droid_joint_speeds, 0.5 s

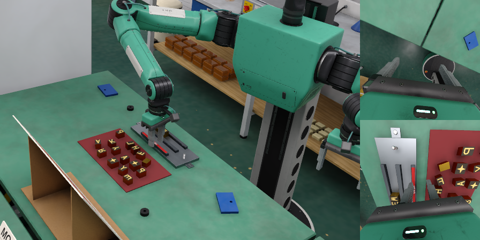R joints 100 45 -115 115 -91 70 -19, 509 -202 57, -1 0 -100, 100 -4 -1, 35. L joints 113 78 -101 116 -81 98 -141, 468 424 233, 0 0 -100, 0 -100 0, 110. Torso joints 590. Base. Camera 1671 721 1055, -70 -50 -52, -62 78 9

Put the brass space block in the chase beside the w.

[-0.10, -0.26, 0.09, -0.46, 0.11, 0.02, -0.52, 0.68, 0.00, 0.00, 0.00, 0.00, 0.00, 0.00, 0.00, 0.00, -0.001, 0.000, 0.000, 0.000]
